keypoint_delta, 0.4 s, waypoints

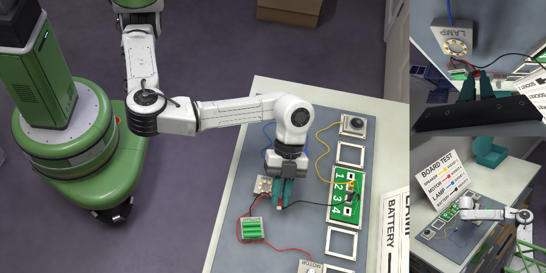R 170 998 461, -11 78 -61, 99 10 -5, 15. Camera 1075, -1 84 54, 100 2 0

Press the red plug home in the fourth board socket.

R432429484556510502518516527
